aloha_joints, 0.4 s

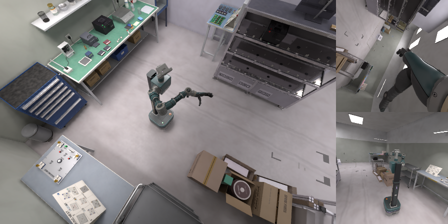R joints 122 29 -94 107 45 -56 -4, 616 44 1353, 94 -25 -23, 25 97 -1, 96, tips 15 -36 107, 21 130 106, 4 130 108, -12 131 105, -31 125 83. Torso joints 724. Base. Camera 727 -739 2585, -26 33 -91, 78 62 1
[2.131, 0.507, -1.644, 1.862, 0.788, -0.976, -0.062, 1.00, 0.015, -0.036, 0.107, 0.021, 0.130, 0.106, 0.004, 0.130, 0.108, -0.012, 0.131, 0.105, -0.031, 0.125, 0.083, 0.724, 0.000, 0.000, 0.000]

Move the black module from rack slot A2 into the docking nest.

[2.131, 0.506, -1.644, 1.862, 0.788, -0.977, -0.062, 1.00, 0.015, -0.036, 0.107, 0.021, 0.130, 0.106, 0.004, 0.130, 0.108, -0.012, 0.131, 0.105, -0.030, 0.125, 0.083, 0.724, 0.072, 0.015, 0.101]
